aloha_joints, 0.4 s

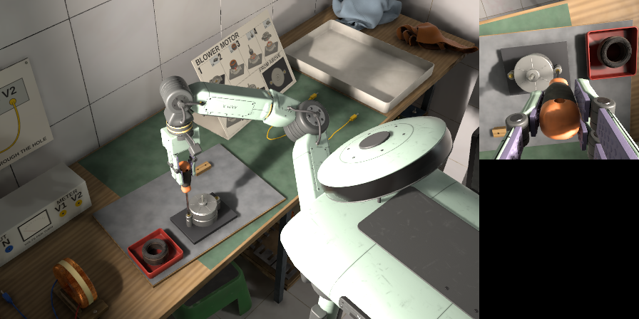R joints 41 114 -63 97 -57 111 -104, 630 112 1096, -5 2 -100, 12 99 2, 31. Torso joints 613. Base. Camera -247 676 2148, 54 -47 -70, -65 -76 0
[0.713, 1.994, -1.096, 1.692, -0.997, 1.940, -1.819, 0.26, 0.613, 0.000, 0.000, 0.000]

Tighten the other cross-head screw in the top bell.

[0.796, 2.080, -1.140, 1.735, -0.944, 1.812, -0.930, 0.00, 0.612, 0.000, 0.000, 0.000]
